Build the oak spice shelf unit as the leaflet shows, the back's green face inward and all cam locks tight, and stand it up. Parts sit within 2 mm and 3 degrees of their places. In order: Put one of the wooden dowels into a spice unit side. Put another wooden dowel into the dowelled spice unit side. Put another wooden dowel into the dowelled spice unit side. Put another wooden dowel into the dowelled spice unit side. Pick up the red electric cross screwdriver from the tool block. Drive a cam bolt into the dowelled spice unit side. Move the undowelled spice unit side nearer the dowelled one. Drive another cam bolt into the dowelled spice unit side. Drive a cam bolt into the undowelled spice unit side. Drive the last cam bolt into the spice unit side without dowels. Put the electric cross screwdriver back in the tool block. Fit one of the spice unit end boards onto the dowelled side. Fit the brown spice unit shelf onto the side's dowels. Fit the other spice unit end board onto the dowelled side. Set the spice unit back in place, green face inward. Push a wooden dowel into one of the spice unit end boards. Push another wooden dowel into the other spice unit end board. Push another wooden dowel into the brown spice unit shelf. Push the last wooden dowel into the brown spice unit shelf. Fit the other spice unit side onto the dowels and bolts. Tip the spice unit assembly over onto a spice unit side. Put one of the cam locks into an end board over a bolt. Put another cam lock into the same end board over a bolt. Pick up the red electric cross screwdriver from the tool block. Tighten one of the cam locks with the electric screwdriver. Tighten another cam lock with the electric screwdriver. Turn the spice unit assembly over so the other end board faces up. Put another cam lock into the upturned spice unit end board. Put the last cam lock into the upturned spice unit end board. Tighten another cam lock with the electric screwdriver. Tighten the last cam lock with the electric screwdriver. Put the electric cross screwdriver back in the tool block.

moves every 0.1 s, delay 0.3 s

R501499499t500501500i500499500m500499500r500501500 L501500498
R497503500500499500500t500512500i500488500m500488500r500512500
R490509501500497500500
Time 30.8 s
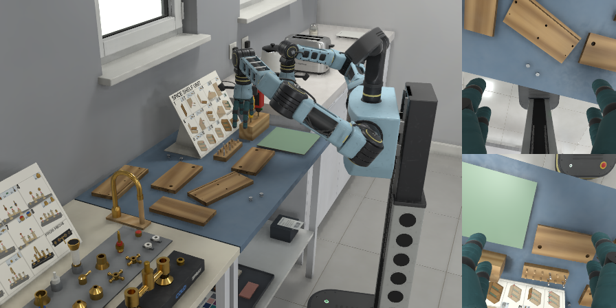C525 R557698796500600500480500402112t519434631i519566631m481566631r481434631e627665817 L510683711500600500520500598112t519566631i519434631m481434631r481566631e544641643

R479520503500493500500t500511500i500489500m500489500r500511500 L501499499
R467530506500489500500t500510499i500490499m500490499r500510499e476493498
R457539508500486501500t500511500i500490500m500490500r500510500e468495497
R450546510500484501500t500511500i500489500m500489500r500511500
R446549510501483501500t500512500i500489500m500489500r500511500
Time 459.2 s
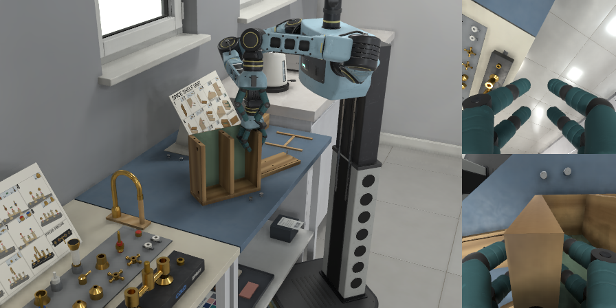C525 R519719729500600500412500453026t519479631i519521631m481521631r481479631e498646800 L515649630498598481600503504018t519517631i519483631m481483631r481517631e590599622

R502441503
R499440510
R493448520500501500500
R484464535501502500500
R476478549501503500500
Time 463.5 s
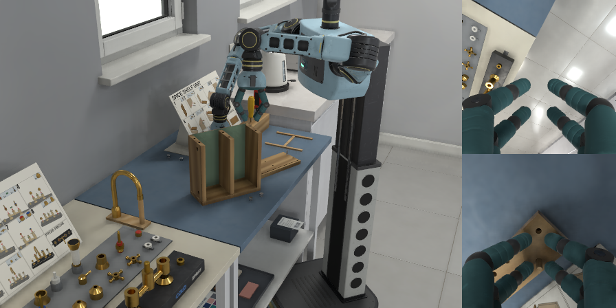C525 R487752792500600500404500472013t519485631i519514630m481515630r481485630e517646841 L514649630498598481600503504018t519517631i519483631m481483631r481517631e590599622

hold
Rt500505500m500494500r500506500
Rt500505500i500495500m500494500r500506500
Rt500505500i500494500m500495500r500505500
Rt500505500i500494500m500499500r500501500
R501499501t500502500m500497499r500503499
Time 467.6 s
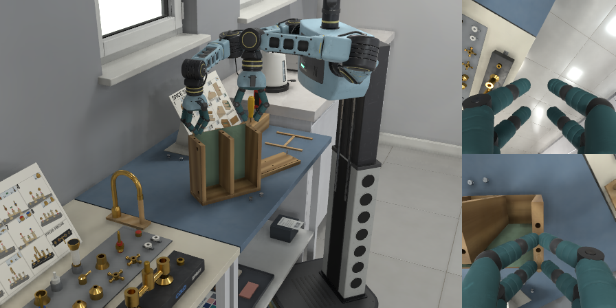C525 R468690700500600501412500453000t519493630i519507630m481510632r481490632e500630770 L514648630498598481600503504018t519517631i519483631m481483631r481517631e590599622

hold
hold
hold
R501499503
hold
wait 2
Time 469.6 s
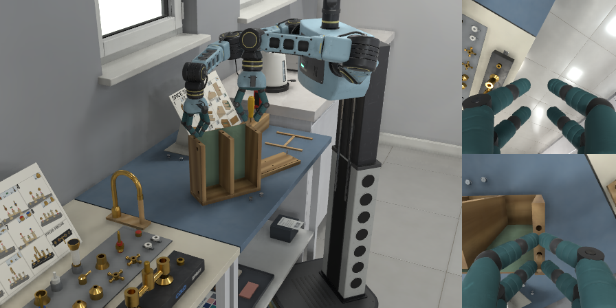C525 R469692701500600501412500453000t519493630i519507630m481510632r481490632e500632771 L514649630498598481600503504018t519517631i519483631m481483631r481517631e590599622

R502504502
R502504502
hold
hold
hold
Rt500501500i500499499m500494498r500505498
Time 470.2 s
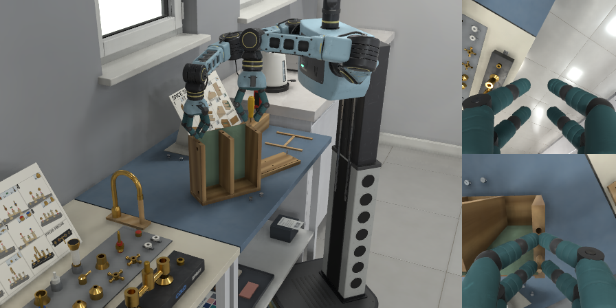C525 R469693700500600501412500453000t519493630i519507630m481510632r481491631e500632770 L515649629498598481600503504018t519517631i519483631m481483631r481517631e590599622

Rt500494501i500505500m500501499r500498499
Rt500488501i500512501m500508500r500491500
Rt500486501i500513501m500510500r500489500
Rm500510500r500490500
Rm500506500
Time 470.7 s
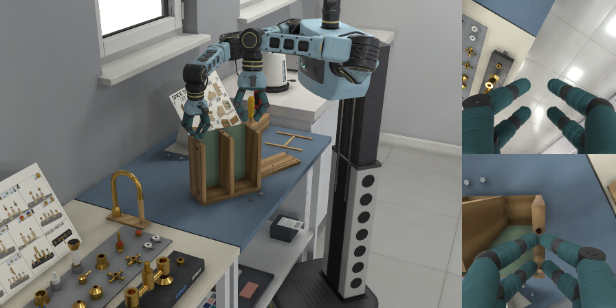C525 R469694700500600501412500453002t519491631i519509630m481511631r481490631e500632770 L515649629498598481600503504018t519517631i519483631m481483631r481517631e590599622

hold
Rr500499500
R500504502
R499512503
R499521504
R499528505
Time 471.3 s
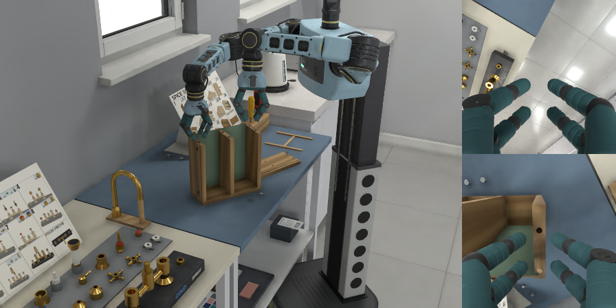C525 R469694701500600501412500453026t519479632i519520631m481521632r481479631e500633770 L515649629498598481600503504018t519517631i519483631m481483631r481517631e590599622

R499532505
R500536504
R501534503
R501528502
R501521502
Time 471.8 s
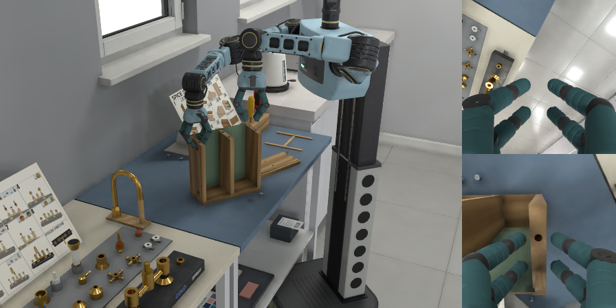C525 R468703701500600501412500453026t519479632i519521631m481522632r481479631e501637770 L514649630498598481600503504018t519517631i519483631m481483631r481517631e590599622

R501515501
R501513502
R501513502
R501516502499500500500
R501518501
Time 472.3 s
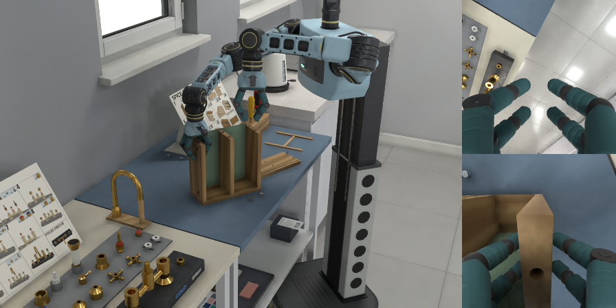C525 R468714702500600501412500453026t519479632i519521631m481522632r481479631e503642768 L515648629498598481600503504018t519517631i519483631m481483631r481517631e590599622

R501520502
R501521502
R501521502
hold
hold
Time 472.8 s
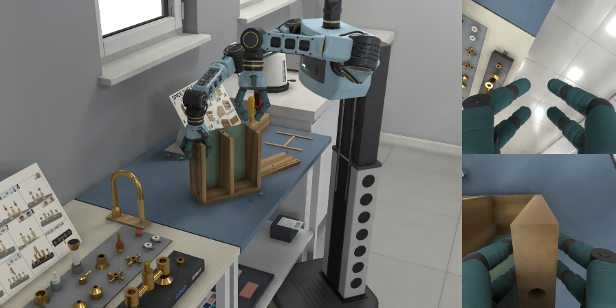C525 R468717702499600500412500453026t519479632i519521631m481522632r481479631e505644766 L515648630498598481600503504018t519517631i519483631m481483631r481517631e590599622

R500517502
hold
hold
R501517502
R501518502
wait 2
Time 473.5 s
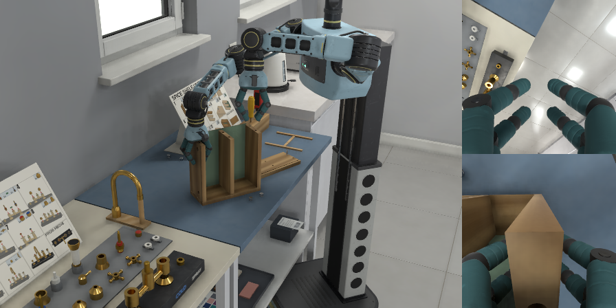C525 R468718702499600501412499453026t519479632i519521631m481522632r481479631e505644765 L515648630497598481600503504018t519517631i519483631m481483631r481517631e590599622

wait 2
R500511502
R500504502
R500493501
R501479501
R502459502
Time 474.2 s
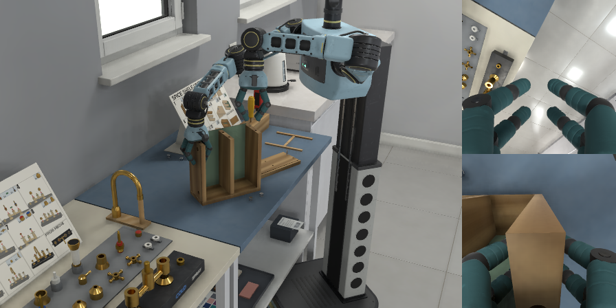C525 R468718702499600501412500453026t519479632i519521631m481522632r481479631e505644765 L515648630498598481600503504018t519517631i519483631m481483631r481517631e590599622

R503442503
R505434508
R507434515
R510441527500501499500
R514450540501502499500
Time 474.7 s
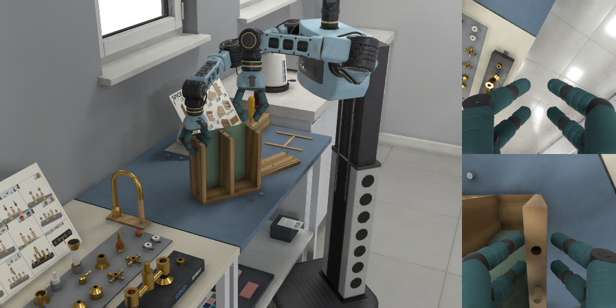C525 R468705702499600500412499453026t519479632i519521631m481522632r481479631e502639770 L514648629498598481600503504018t519517631i519483631m481483631r481517631e590599622

R518461553501503499500
R522471562501503499500
R524482567500503499500
R526490569
R526496570501503499500
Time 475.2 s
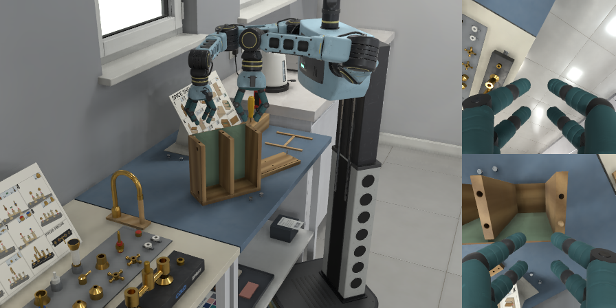C525 R473683715499600500411499455026t519478632i519521631m481522632r481479631e496628787 L514649629498598481600503504018t519517631i519483631m481483631r481517631e590599622

R525499571e518498566
R525500571501503498500e525497565
R526499571501503498500
R527499571501503498500
R527500571501503499500
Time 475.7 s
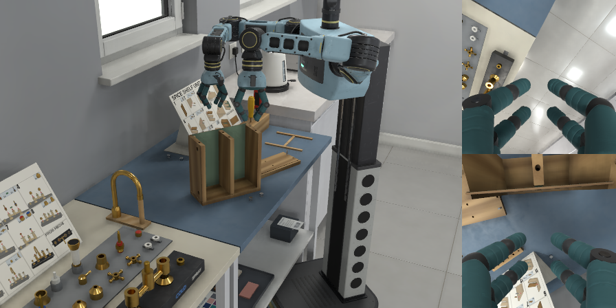C525 R482680744498600499409498458026t519478632i519521631m481522632r481479631e499627817 L514648630498598481600503504018t519517631i519483631m481483631r481517631e590599622

R526500570501503499500
R526501569501503499500
R524508564502503499500
R521519557502503499500
R517535545
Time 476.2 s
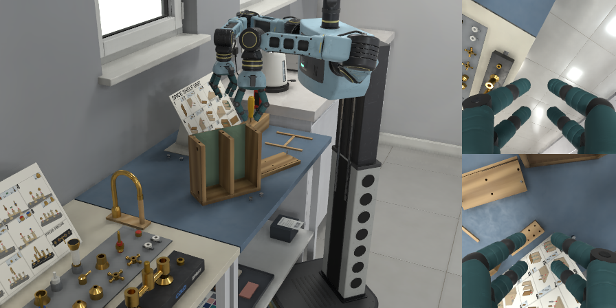C525 R493680774499600499408498462026t519478632i519521631m481522632r481479631e516626845 L514648630498598481600503504018t519517631i519483631m481483631r481517631e590599622

R513549534501503499500
R510561525
R508567521500503500500
R507569519500503500500
R508569518
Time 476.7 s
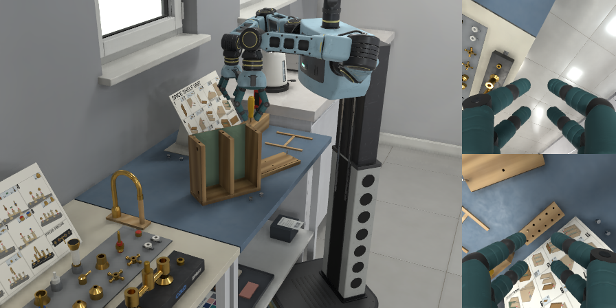C525 R500693795500600500406500465026t519478632i519521631m481522632r481479631e538626859 L515648630498598481600503504018t519517631i519483631m481483631r481517631e590599622

R508570518500502501500
R508569518500502501500
R508565517500503501500
R507559516
R505546512500502501500
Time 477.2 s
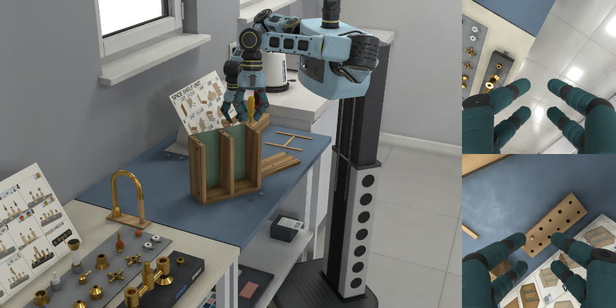C525 R502723803501600500405501469026t519478632i519521631m481522632r481479631e538629859 L514648630498598481600503504018t519517631i519483631m481483631r481517631e590599622

R504533509
R502518505
hold
hold
hold
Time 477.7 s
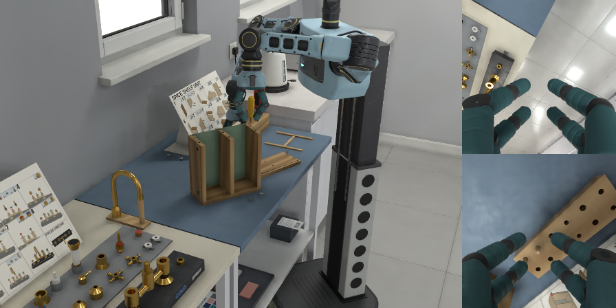C525 R504744808500600500404500472026t519478632i519521631m481522632r481479631e532635856 L514648630498598481600503504018t519517631i519483631m481483631r481517631e590599622

hold
hold
R501499499
R501500498
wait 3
R501504499t500505500i500495500m500494500r500505500
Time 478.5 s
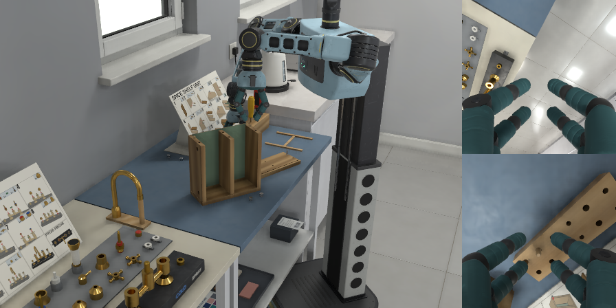C525 R504745808500600500404500472026t519478632i519521631m481522632r481479631e532636855 L514648630498598481600503504018t519517631i519483631m481483631r481517631e590599622

R502508499
R502512499t500502499i500498499m500498499r500501499
R502513500t500507497i500490496m500490496r500509497
R502513500t500501500i500499500m500499500r500502500
R501512500r500501501
R501508500t500498501
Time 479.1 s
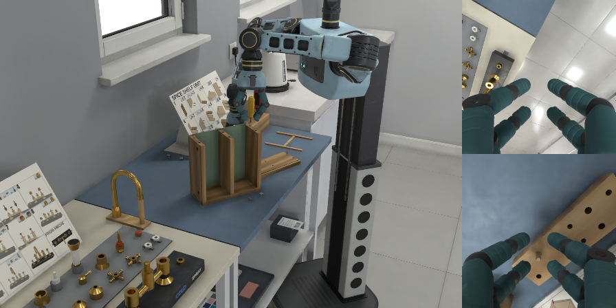C525 R504747808500600500404500472018t519483631i519517631m481517631r481482631e531637854 L514648630498598481600503504018t519517631i519483631m481483631r481517631e590599622

hold
Rm500501500
hold
hold
Rt500505500i500495500m500495500r500505500
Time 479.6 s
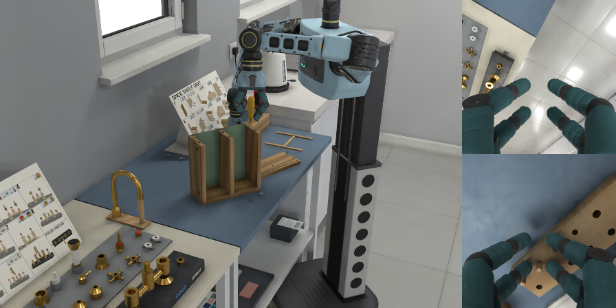C525 R504752808500600500404500472015t519484631i519515631m481516631r481484631e529640853 L514648630498598481600503504018t519517631i519483631m481483631r481517631e590599622

hold
Ri500495500m500495500r500505500
Rt500505500i500495500m500495500r500505500
Rt500505500i500495500m500495500r500505500
Rt500505500i500495500m500499500r500501500
Rt500505500i500495500
Rt500502499i500496498m500493497r500507497
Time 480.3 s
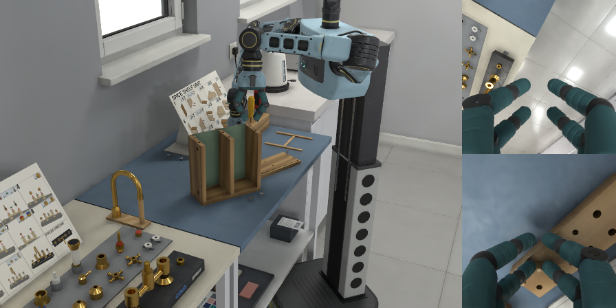C525 R505752808500600500404500472005t519489631i519510631m481511631r481489631e529640853 L514648630498598481600503504018t519517631i519483631m481483631r481517631e590599622

R501497500t500503498i500493496m500490496r500510496
R501491500t500501498i500496497m500493497r500507497
R501483500
R501476500
R501466498m500494498
R500454493500499500500r500506498
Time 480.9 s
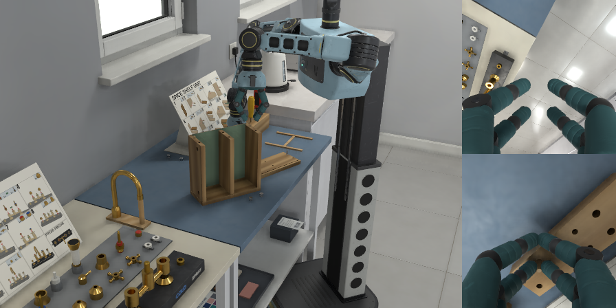C525 R505751808500600500404500472000t519493631i519506631m481510631r481490631e529639853 L514648630498598481600503504018t519517631i519483631m481483631r481517631e590599622

R500444488
R499437483500498500500
R499433481500497499500
R499432479500496499500
R499431479500496499500
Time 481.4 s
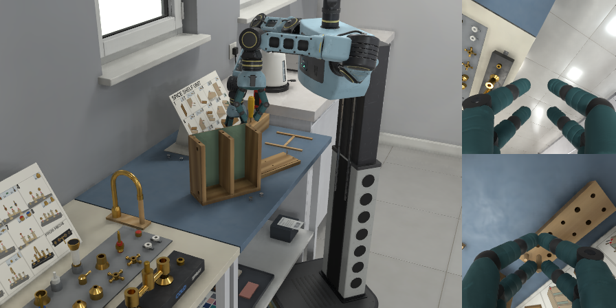C525 R504735806499600500404499471000t519493630i519506630m481510631r481490631e535632857 L514648630498598481600503504018t519517631i519483631m481483631r481517631e590599622

R499432479
R499433478500497500500
R499437476501497500500
R497446469501496499500
R496459459500496499500
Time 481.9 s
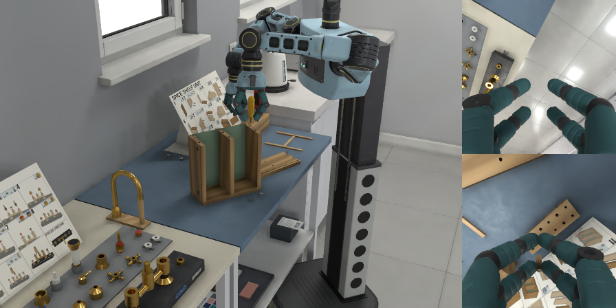C525 R503707797500600500406499467000t519493630i519506630m481510631r481490631e541627860 L514648630498598481600503504018t519517631i519483631m481483631r481517631e590599622

R494473448500497499500e444508470
R493486438500497500500e437507459
R492494432500497500500e435508446
R493498429500497500500e440508440
R494499428499497500500
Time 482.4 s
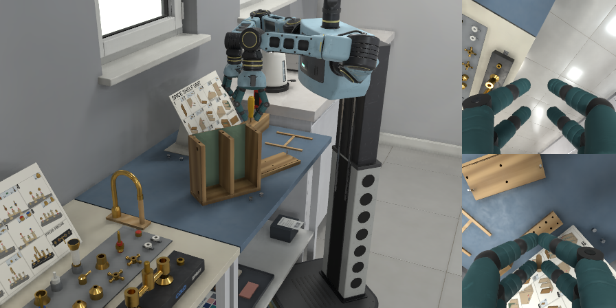C525 R502686783500600500407500462000t519493630i519506630m481510631r481490631e529628854 L514648630498598480600503504018t519517631i519483631m481483631r481517631e590599622

R494499429499497501500
R494499429499497501500
R493500429499497501500
R493500430499496500500
R493500431
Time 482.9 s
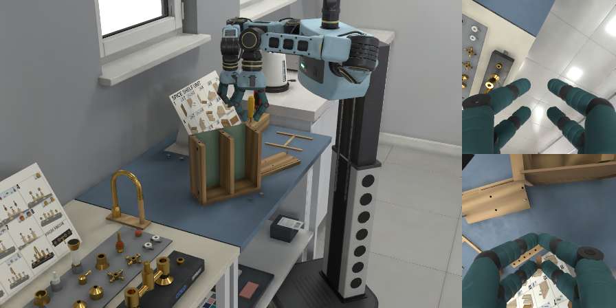C525 R498684754500600501409501458000t519493630i519506630m481510631r481490631e505631829 L514649630498598480600503504018t519517631i519483631m481483631r481517631e590599622

R494500438498497501500
R495501449498498501500
R497504464498498501500
R498508479
R500512491
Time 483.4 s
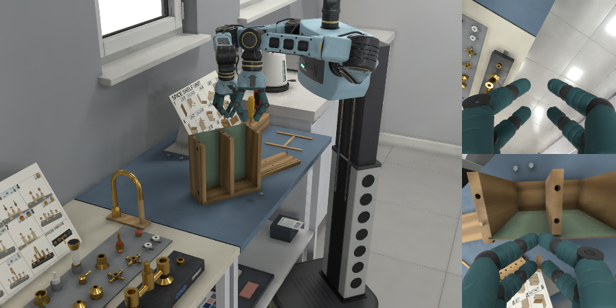C525 R495684724501600502411502454000t519493630i519506630m481510631r481490631e496632800 L514649630498598481600503504018t519517631i519483631m481483631r481517631e590599622

R500515498
R500513501
hold
R501503501
hold
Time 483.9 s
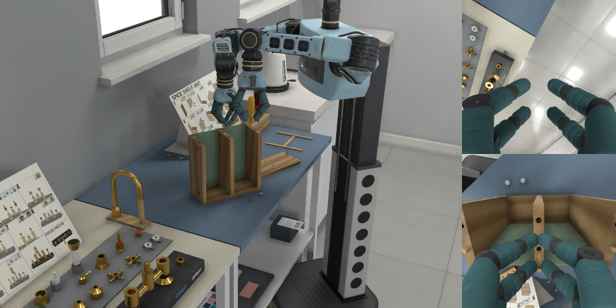C525 R494688714500600501412501453000t519493630i519506630m481510631r481490631e496634791 L515648630498598481600503504018t519517631i519483631m481483631r481517631e590599622

hold
hold
hold
hold
R500500503
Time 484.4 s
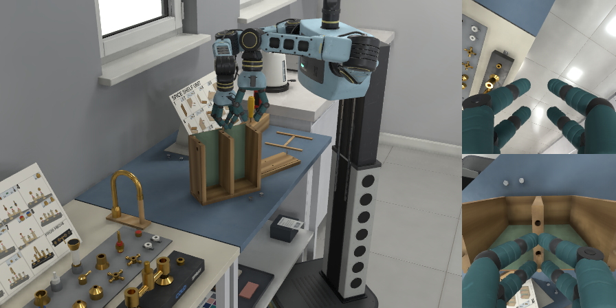C525 R494690714500600500412500453000t519493630i519506630m481510631r481490631e496635791 L514649630498598481600503504018t519517631i519483631m481483631r481517631e590599622

hold
hold
R501499502
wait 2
R501503502
R501506502
R501506502
hold
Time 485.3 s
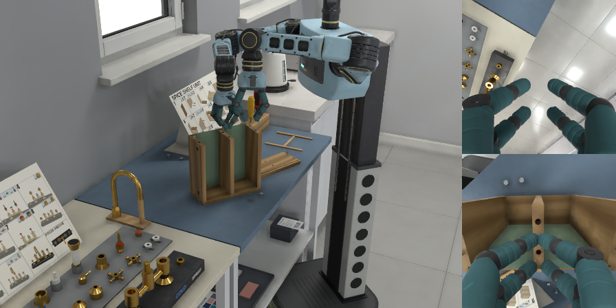C525 R494690714500600500412500453000t519493630i519506630m481510631r481490631e496635791 L514649630498598481600503504018t519517631i519483631m481483631r481517631e590599622

hold
hold
R501501501
R501502501
R501503501
R501503501
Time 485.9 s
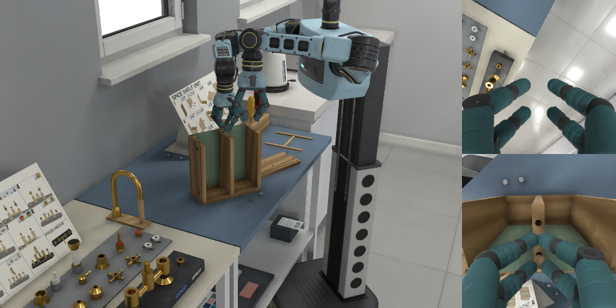C525 R494692714500600500412500453000t519493630i519506630m481510631r481490631e496636791 L514649630498598481600503504018t519517631i519483631m481483631r481517631e590599622

R501503502
R501503502
R501503502
hold
hold
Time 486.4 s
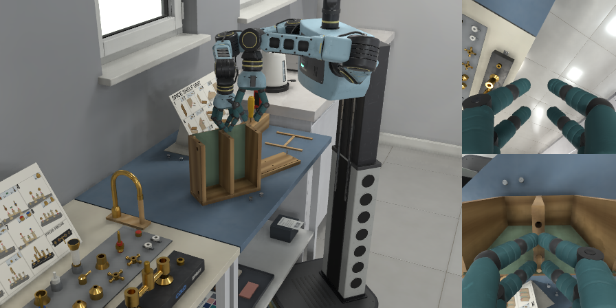C525 R494693714500600500412500453000t519493630i519506630m481510631r481490631e496636791 L515649629498598481600503504018t519517631i519483631m481483631r481517631e590599622

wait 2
Rt500501500i500499499m500495498r500505498
Rt500495500i500505500m500502499r500498499
Rt500488501i500512501m500509500r500491500
Rt500487501i500514501m500511500r500489500
Rm500510500
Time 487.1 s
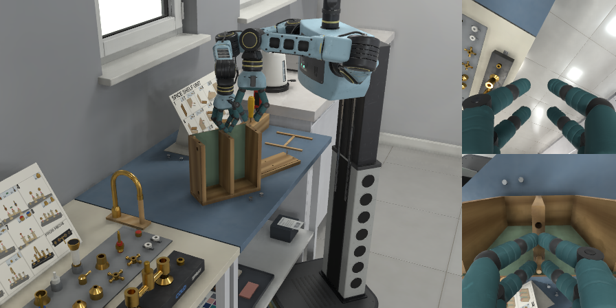C525 R494693714500600500412500453000t519493630i519506630m481510631r481490631e496636791 L515649629498598481600503504018t519517631i519483631m481483631r481517631e590599622

Rm500505500
hold
hold
R500504502
R500512503
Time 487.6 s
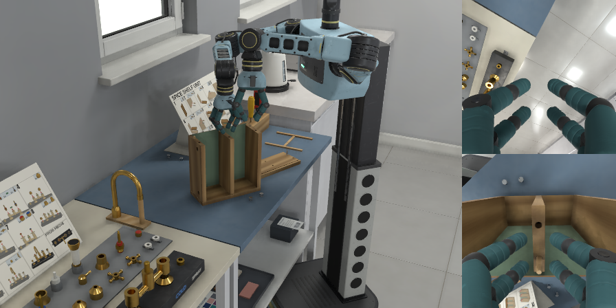C525 R494694714500600500412500453025t519479631i519520631m481521631r481479631e496637791 L514649630498598481600503504018t519517631i519483631m481483631r481517631e590599622

R499521504
R499528505
R499533504
R500537503
R500534502
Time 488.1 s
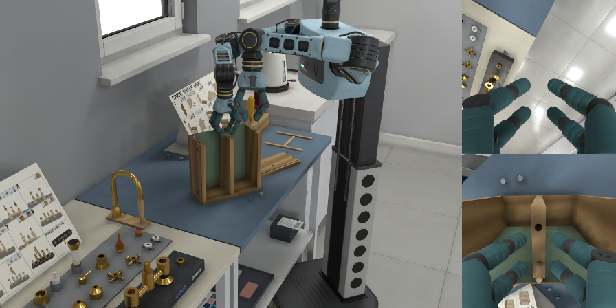C525 R494698715500600500412500453026t519479631i519521631m481521631r481479631e497638791 L514649629498598481600503504018t519517631i519483631m481483631r481517631e590599622

R501528502
R501521502
R501515502
R501513501
R501514502
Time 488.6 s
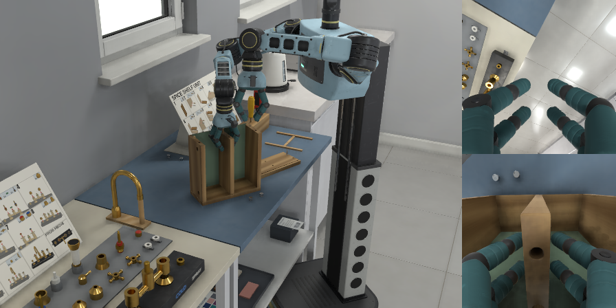C525 R494712716500600500412500453026t519479631i519521631m481521631r481479631e498644791 L514649629498598481600503504018t519517631i519483631m481483631r481517631e590599622

R501516502
R500518502
R500520501
R501522502
R501521502
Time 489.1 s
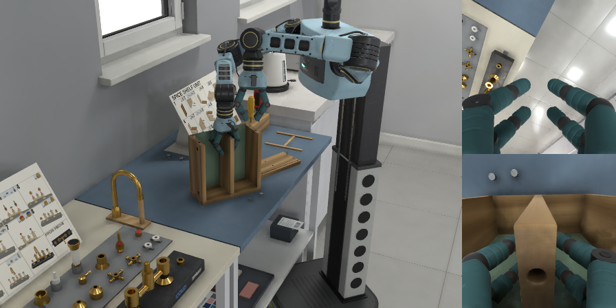C525 R494716716500600500412500453026t519479631i519521631m481521631r481479631e499646790 L515648630498598481600503504018t519517631i519483631m481483631r481517631e590599622

R501519502
hold
hold
R501518502
hold
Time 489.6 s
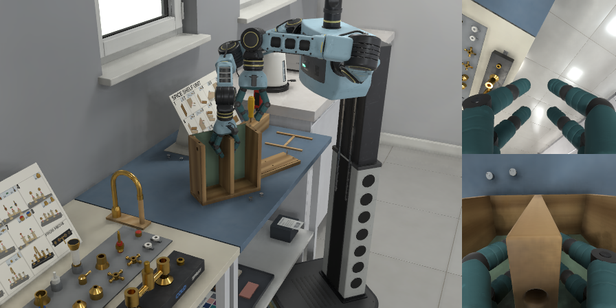C525 R493718715499600500412499453026t519479631i519521631m481521631r481479631e499647790 L515648630498598481600503504018t519517631i519483631m481483631r481517631e590599622

R501518502
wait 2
R501511502
R501504502
R500492502
R500479502
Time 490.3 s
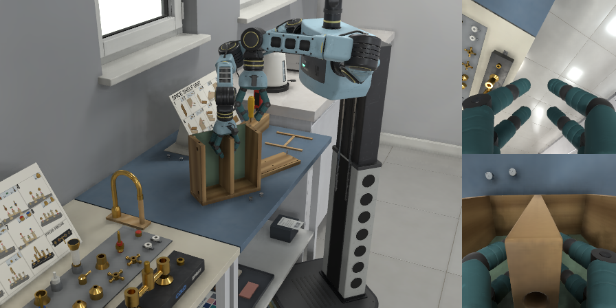C525 R493719715499600500412499453026t519479631i519521631m481521631r481479631e499647789 L515648630498598481600503504018t519517631i519483631m481483631r481517631e590599622

R501459501
R503442502
R504435508500501500500
R504435515500503500500
R504442528500506500500
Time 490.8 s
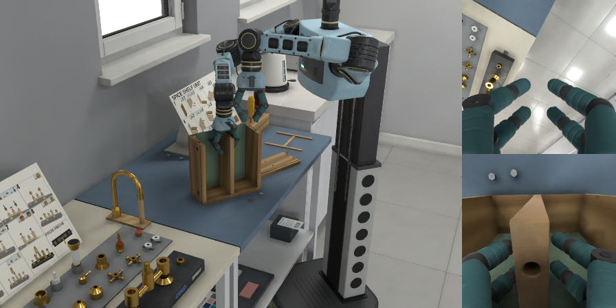C525 R493713715500600500412500453026t519479631i519521631m481521631r481479631e498644791 L514649629498598481600503504018t519517631i519483631m481483631r481517631e590599622

R505451542501509499500
R507462555501512499500
R509472563501513499500
R511482569501514499500
R511491572501514499500
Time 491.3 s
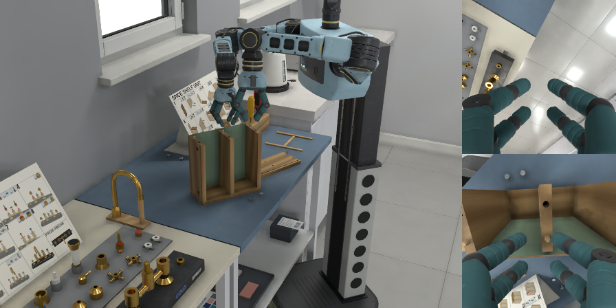C525 R494688723499600499409499458026t519479631i519521631m481521631r481479631e496634800 L514648629498598481600503504018t519517631i519483631m481483631r481517631e590599622

R511496573501514499500
R511499573501514499500
R511500574501514499500
R511500574502514499500
R511500574502514500500
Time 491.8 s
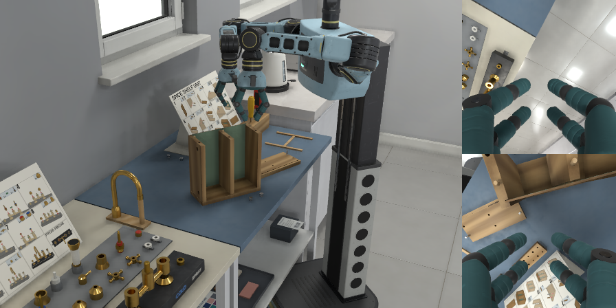C525 R498680751499600499403499476026t519479631i519521631m481521631r481479631e504631828 L515648630498598481600503504018t519517631i519483631m481483631r481517631e590599622

R511501573501514500500
R511509567501514499500
R509519560501514499500
R507535547501514499500
R505549536501514500500
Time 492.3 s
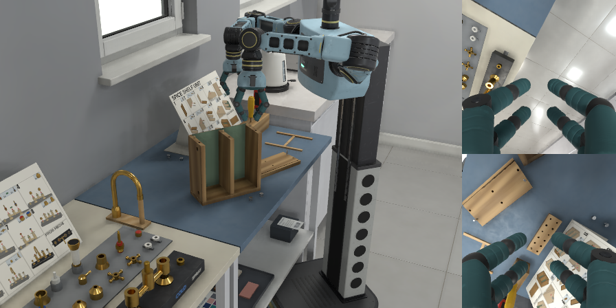C525 R501680782499600499400499496026t519479631i519521631m481521631r481479631e528627854 L514648630498598481600503504018t519517631i519483631m481483631r481517631e590599622

R503560527501513500500
R502566523501513500500
R502569521501513500500
R503570520501514501500
R503570520500514501500
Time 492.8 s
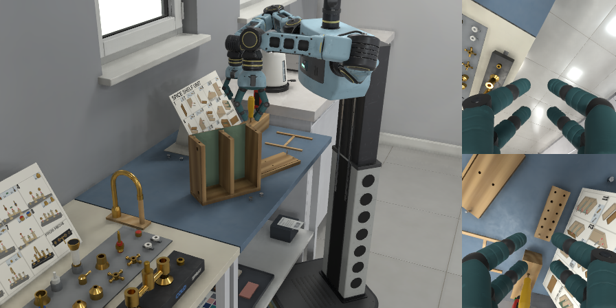C525 R504696801500600499401500517026t519479631i519521631m481521631r481479631e547624862 L514648630498598481600503504018t519517631i519483631m481483631r481517631e590599622

R503570519500514501500
R503566518500513501500
R503559517500511501500
R502546513500509501500
R502533509500506501500
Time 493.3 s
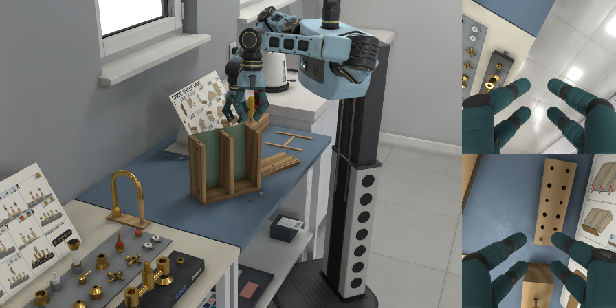C525 R504726810501600500407501536026t519479631i519521631m481521631r481479631e542627860 L514648630498598481600503504018t519517631i519483631m481483631r481517631e590599622

R501518505500504501500
R501508502
hold
hold
hold
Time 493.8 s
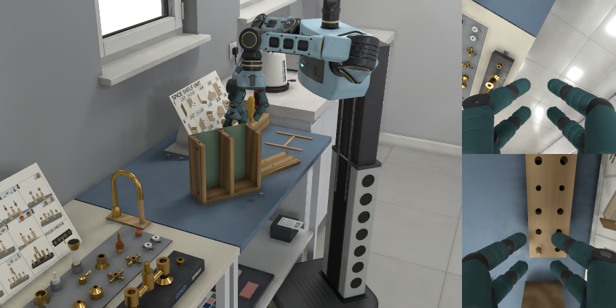C525 R504745815500600500412500548026t519479631i519521631m481521631r481479631e536634857 L514648630498598481600503504018t519517631i519483631m481483631r481517631e590599622

hold
hold
R501499498
hold
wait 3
R502504500t500504499i500495499m500495499r500505499
